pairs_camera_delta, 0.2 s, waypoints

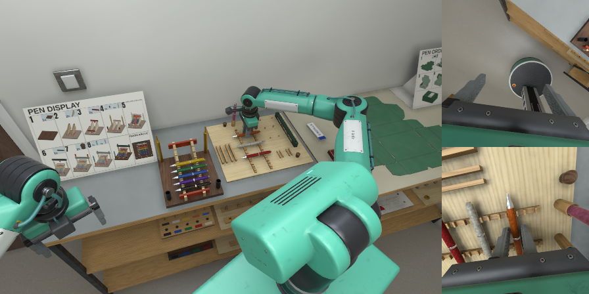R 117 -64 1241, -4 66 75, -29 -72 63, 22. L -323 194 593, -4 66 75, 78 -45 44, 110. Camera 915, 4 -66 -75

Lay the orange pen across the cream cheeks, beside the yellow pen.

R: position x=+0 y=+0 z=+0 rotation rx=+0.0 ry=-0.3 rz=-0.4 grip=-13 | L: position x=+0 y=+0 z=+0
